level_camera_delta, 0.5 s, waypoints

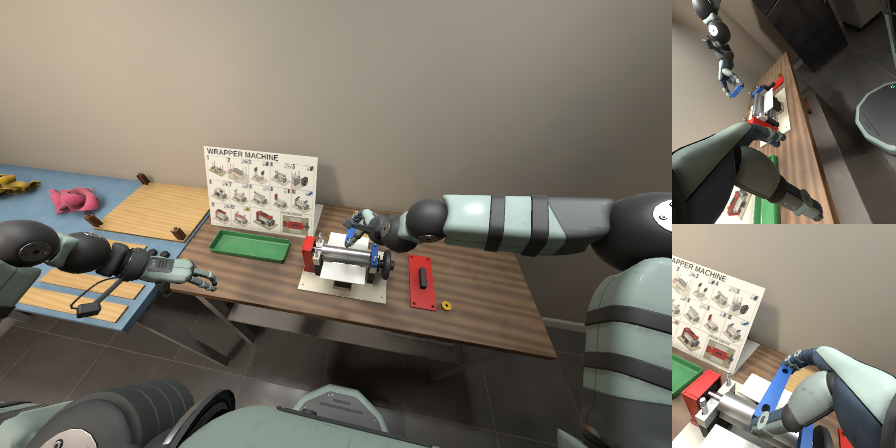R 43 464 379, -51 85 14, 26 0 97, 70, tips 13 -2 104, 20 81 105, 5 81 105, -9 36 47. L -340 499 230, -1 100 0, -97 -1 -25, 81, tips 13 9 104, 20 -88 105, 5 -88 105, -8 -34 55. Base. Camera 685, 0 75 66, 100 0 0

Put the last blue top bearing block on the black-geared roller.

R412485524500492500485t501537497i499480500m500480498r500500501 L500500500t500500500i500500500r500500499 B500500500
